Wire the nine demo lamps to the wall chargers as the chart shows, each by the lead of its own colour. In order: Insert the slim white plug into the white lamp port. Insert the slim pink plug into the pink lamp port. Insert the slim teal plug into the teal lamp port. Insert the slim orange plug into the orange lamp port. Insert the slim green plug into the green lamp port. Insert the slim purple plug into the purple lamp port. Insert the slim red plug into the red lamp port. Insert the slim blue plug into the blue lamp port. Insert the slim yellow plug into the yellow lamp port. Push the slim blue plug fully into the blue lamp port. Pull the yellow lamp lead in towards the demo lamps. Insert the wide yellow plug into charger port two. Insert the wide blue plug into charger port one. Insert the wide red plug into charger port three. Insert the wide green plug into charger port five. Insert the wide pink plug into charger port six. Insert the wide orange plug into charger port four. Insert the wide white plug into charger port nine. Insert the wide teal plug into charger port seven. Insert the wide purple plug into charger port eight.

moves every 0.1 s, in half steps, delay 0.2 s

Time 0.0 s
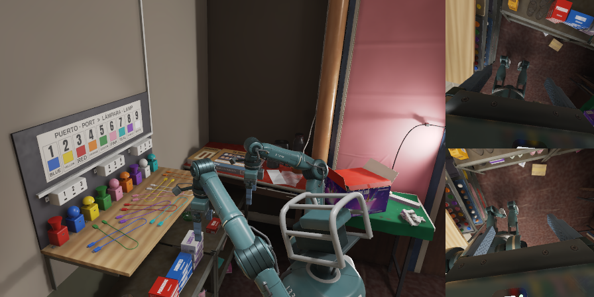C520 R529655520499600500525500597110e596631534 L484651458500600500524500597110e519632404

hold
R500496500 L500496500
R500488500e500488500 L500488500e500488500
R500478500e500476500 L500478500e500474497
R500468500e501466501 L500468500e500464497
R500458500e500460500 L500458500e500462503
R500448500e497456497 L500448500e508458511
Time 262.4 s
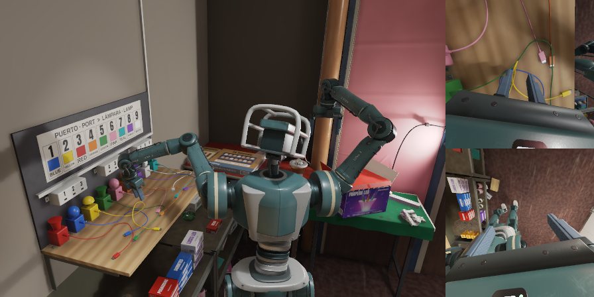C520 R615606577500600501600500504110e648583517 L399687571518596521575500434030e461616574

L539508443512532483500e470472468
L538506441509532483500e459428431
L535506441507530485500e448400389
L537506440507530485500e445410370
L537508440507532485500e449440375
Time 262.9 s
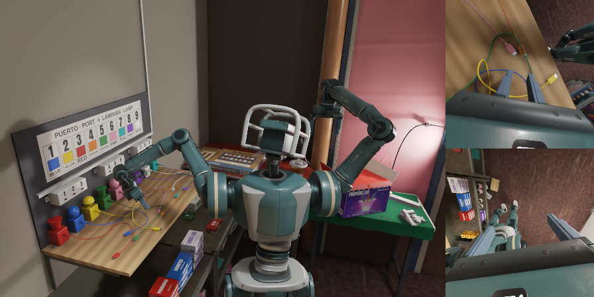C520 R615606577500600501600500504110e648583517 L410690555538590523552500415030e453607564

L537508443506532483500e456464390
L535508444505530485500e462482406
L528504454502524487500e474492433
L519502468500516492500e484498457
L510502482500510494500e491500479
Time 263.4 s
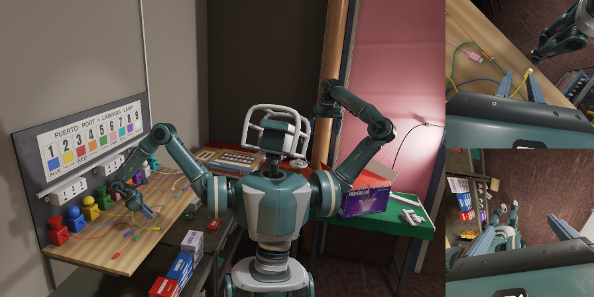C520 R615606577500600501600500504110e648583517 L421692540557581515525501403030e440592533

hold
hold
hold
hold
hold
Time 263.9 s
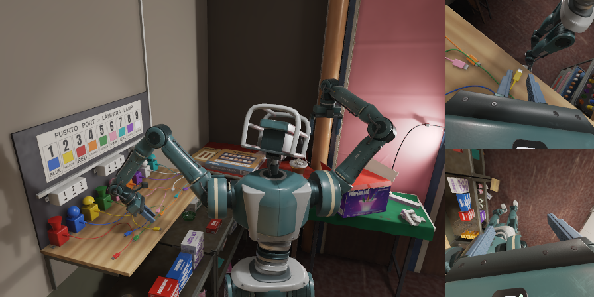C520 R615606577500600501600500504110e648583517 L423693536561578511517500401030e438592527

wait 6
L501498499
hold
hold
hold
L504532501499500504500
L510562504498500507500e480520500
L510564504500500506500e476524495
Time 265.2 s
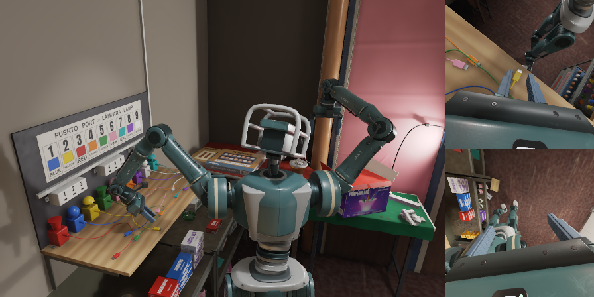C520 R615606577500600501600500504110e648583517 L424692535561578511517500401030e438591527

L507548502e479522495
L503528500500500503500e487512498
hold
hold
L500500500500500500470
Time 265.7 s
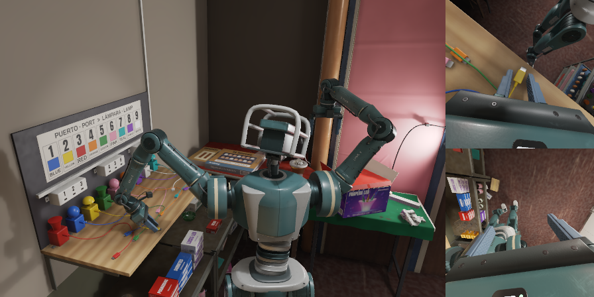C520 R615605577500600501600500504110e648583517 L425706536558581510517500401030e433597527

L500500500
hold
hold
hold
hold
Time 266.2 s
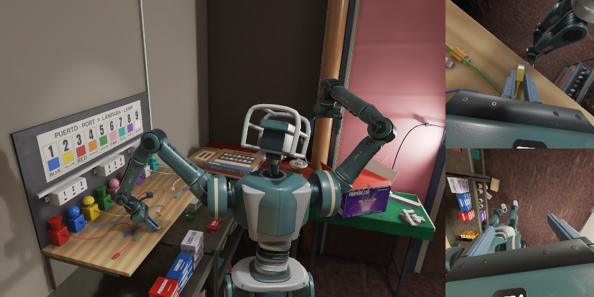C520 R615606577500600501600500504110e648583517 L426706536558581510517500401016e433597527

L497472500500496500500
L494448500500492500500e530470505
L486448503500482500500e528476512
L477462502499472499500e518490516
L469474502500464500500e511498520
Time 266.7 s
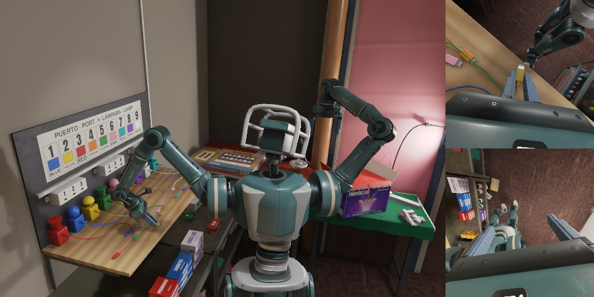C520 R615606577500600501600500504110e648583517 L425699536557581513521500402016e436593527

L466478502500462500500e507504524
L467480504500462500500e503502514
L469480502500462500500
L467480501500462500500
L466480502500464500500
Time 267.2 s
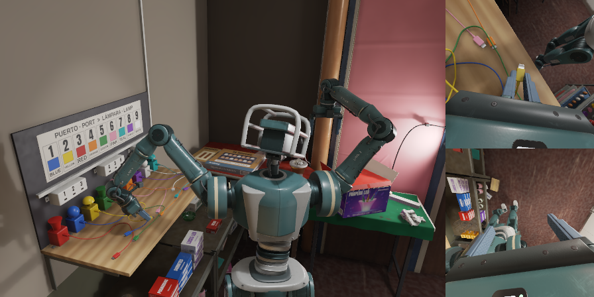C520 R615606577500600501600500504110e648583517 L416692537550581531553500415016e439592532

L466480502501464499500e501504510
L466480502503462500500e502506517
L465482501501462501500e504500507
L465482501500462500500
L465480501500462500500
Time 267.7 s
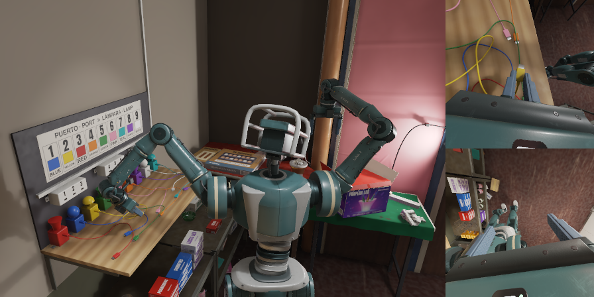C520 R615606577500600501600500504110e648583517 L407686537536581547579500439016e440592532

L465480501500462500500
L466480499500462500500
L465480498500462500500e507500513
L465482498500464500500e507506527
L463482499500464500500
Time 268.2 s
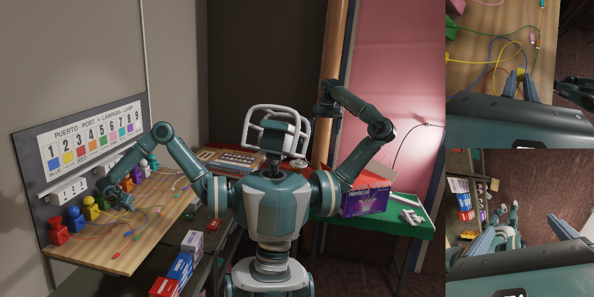C520 R615606577500600501600500504110e648583517 L397681537518581557595500470016e441591532

L465480501500462500500
L465480498500462500500
L466480496500462500500
L463480496500462500500
L463480496500462500500
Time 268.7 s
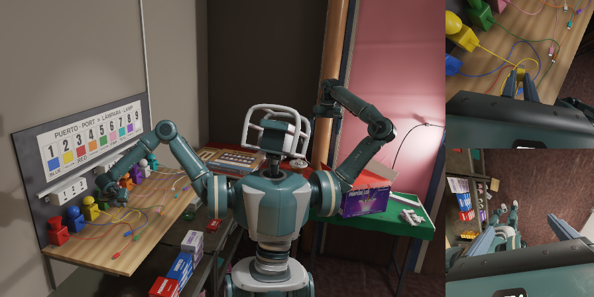C520 R615606577500600501600500504110e648583517 L388676536497581559600500505016e444591537

L463480496500462500500
L465482495501462501500
L465482495500464503500
L465480495499464501500
L465480495500462500500
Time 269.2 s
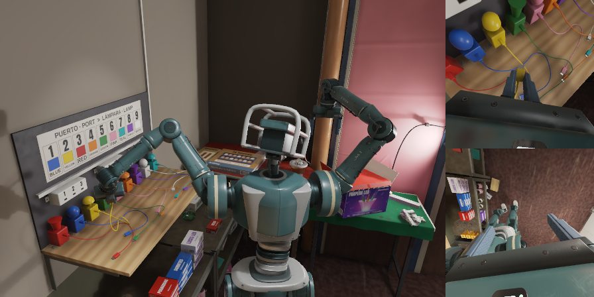C520 R615606577500600501600500504110e648583517 L378670535476580555592500540016e447591541

L465480495500462500500e512502516
L465480495500462500500
L465480492500462500500
L465482492500462500500
L466482494500462500500
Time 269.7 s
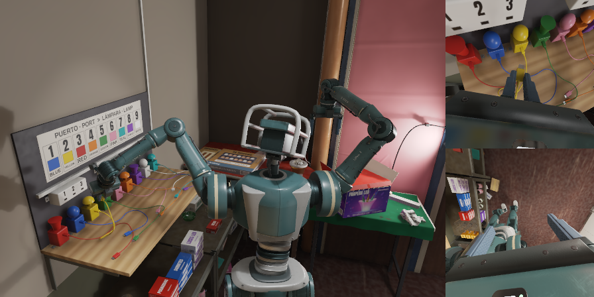C520 R615606577500600501600500504110e648583517 L368665533459581543572500569016e450592546

L466482494500464500500
L466482494500464500500
L466484494500466500500
L462490498500470500500
L458496502500476500500
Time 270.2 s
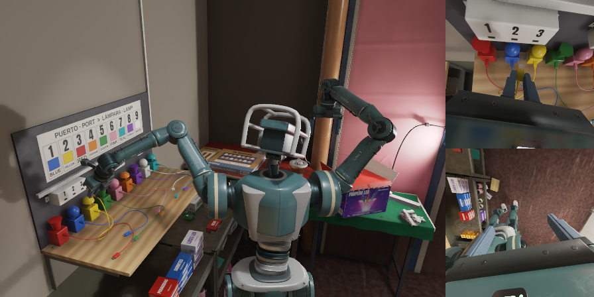C520 R615606577500600501600500504110e648583517 L359660531447581526544500590016e451597554

L459504506500486500500e479518501
L464508509
L480508505
L494502503
hold
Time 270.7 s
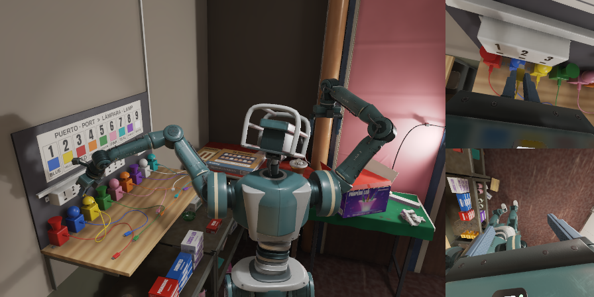C520 R615606577500600501600500504110e648583517 L349660532444581518530500595016e447602556

hold
hold
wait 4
L493500501
L487500501
L487500501
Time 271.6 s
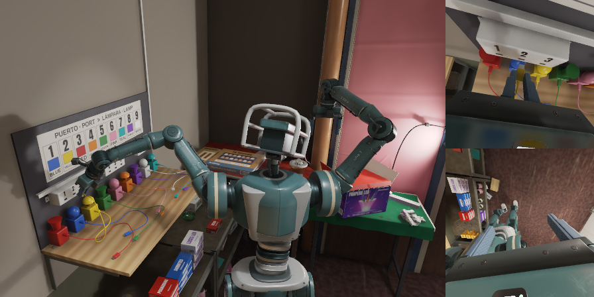C520 R615606577500600501600500504110e648583517 L349660532444581518531500595016e446603556

L490500501
L493502501
L493504501
L489504503
L484504504
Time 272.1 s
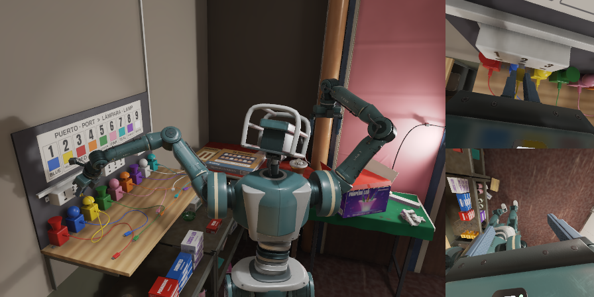C520 R615606577500600501600500504110e648583517 L346660533444581518531500595016e444604555

L481506507
L480506508
L477508508
L476510509
hold
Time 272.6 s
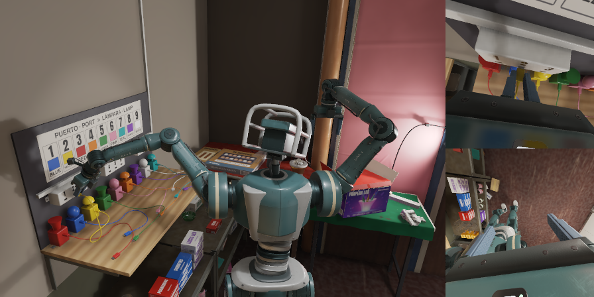C520 R616606577500600501600500504110e648583517 L344660533444581518531500595016e442605554

L481510507
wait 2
L493504504
L503502500
L504500499
hold
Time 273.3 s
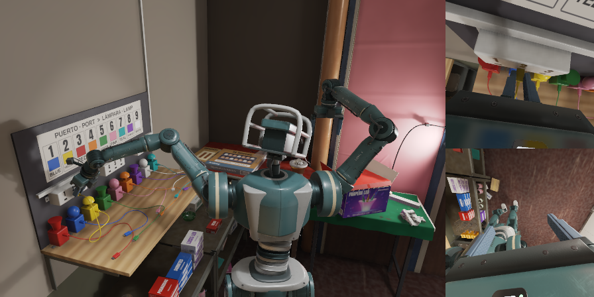C520 R616606577500600501600500504110e648583517 L343660533444581518530500595016e442606554

hold
hold
L504500499499500499514
hold
hold
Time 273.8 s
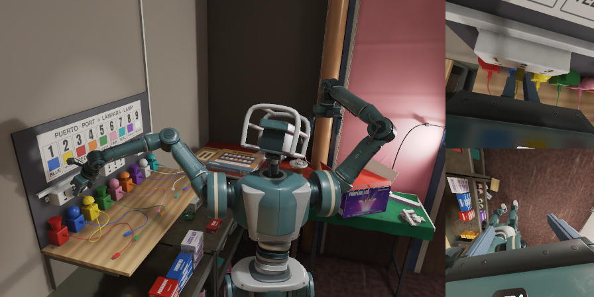C520 R615606577500600501600500504110e648583517 L343660533443580518530500595016e443605555

hold
L499500501
hold
hold
hold
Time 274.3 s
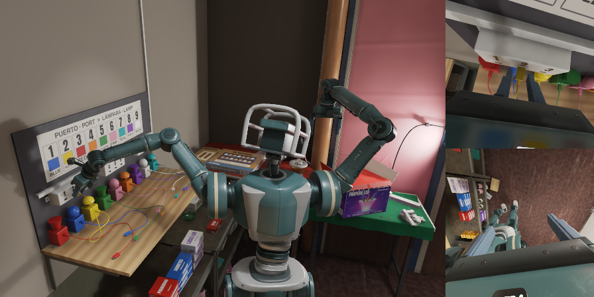C520 R615606577500600501600500504110e648583517 L344660533444581518530500595030e443605555

L517480495
L534462489500496500500e531474503
L548470490500486500500
L554494490500474500500
L552516494500468500500
